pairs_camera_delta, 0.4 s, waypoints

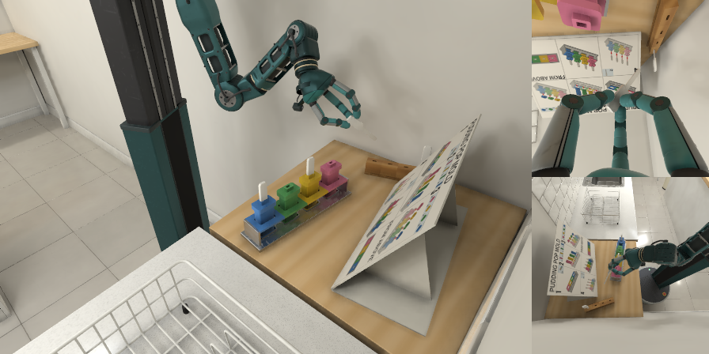R 212 -149 889, 73 68 0, 67 -72 14, 13, tips 0 -19 152, 7 4 147, -15 9 152. Base. Camera 1549, -5 -81 -59

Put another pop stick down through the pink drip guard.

position x=-38 y=+8 z=-8 rotation rx=-15.6 ry=-30.2 rz=+16.6 grip=-13 thumb thumb_x=+0 thumb_y=+8 thumb_z=-4 index index_x=+0 index_y=+0 index_z=+0 middle middle_x=+9 middle_y=-7 middle_z=-5 | base forward=+0 left=+0 turn_left=+0.0
